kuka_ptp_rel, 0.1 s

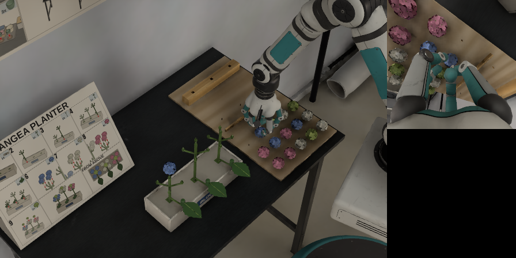R joints 12 33 121 0 26 27, 490 -93 65, 0 0 -100, 77 -63 0, 35, tips 0 -24 147, -11 4 126, 18 25 147, 12 -18 99, -29 -10 147. Torso joints 672. Base. Camera 37 1121 1545, 32 -56 -76, -87 -49 0

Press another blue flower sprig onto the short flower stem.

PTP_REL {A1 0.04, A2 0.47, A3 0.07, A4 0.00, A5 -0.53, A6 -0.03}
GRIP(35.0)
